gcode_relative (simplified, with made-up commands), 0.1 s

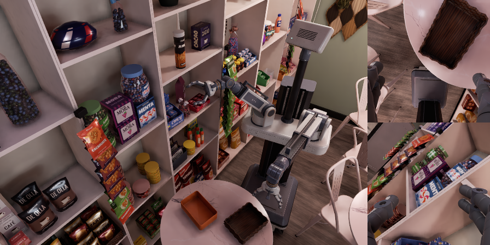R 503 -498 1463, 84 -54 -2, -31 -52 80, 89, tips 0 -54 145, 12 52 147, -12 52 147. L 667 48 1012, 0 0 -100, 0 -100 0, 126, tips 0 75 145, 12 -74 147, -12 -74 147. Camera 1549 85 2254, -65 -41 -64, -49 87 -5

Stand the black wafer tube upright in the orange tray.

T1 G91 G1 X-4.3 Y-3.7 Z8.9 A2.0 B-2.9 C-2.6 S89.0
